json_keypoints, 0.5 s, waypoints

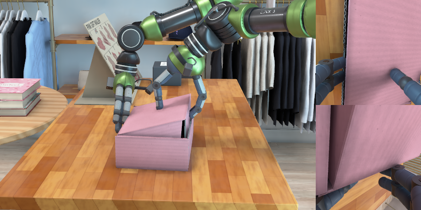R 521 -31 50, 2 74 -67, -21 66 72, 28, tips 0 -23 145, 12 22 146, -12 22 147. L 376 4 104, 18 -2 -98, 98 -4 18, 63, tips 0 41 145, 12 -39 147, -12 -40 147. Base. Camera 370 1125 422, 4 -96 -27, -100 -5 0
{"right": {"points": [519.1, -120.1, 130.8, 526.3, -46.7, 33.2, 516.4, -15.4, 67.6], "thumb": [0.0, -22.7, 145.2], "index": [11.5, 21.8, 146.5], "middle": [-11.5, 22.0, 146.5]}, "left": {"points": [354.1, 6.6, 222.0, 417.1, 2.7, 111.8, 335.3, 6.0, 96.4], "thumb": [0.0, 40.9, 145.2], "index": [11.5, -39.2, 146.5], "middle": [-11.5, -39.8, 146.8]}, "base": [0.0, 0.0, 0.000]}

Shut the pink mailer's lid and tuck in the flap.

{"right": {"points": [518.6, -120.0, 130.8, 525.9, -47.1, 32.7, 515.7, -14.9, 68.0], "thumb": [0.0, -22.6, 145.2], "index": [11.5, 24.1, 146.8], "middle": [-11.5, 21.7, 146.4]}, "left": {"points": [359.5, 6.7, 219.1, 406.3, 3.6, 103.3, 337.5, 6.4, 96.2], "thumb": [0.0, 37.0, 145.2], "index": [11.5, -36.3, 146.3], "middle": [-11.5, -36.8, 146.7]}}
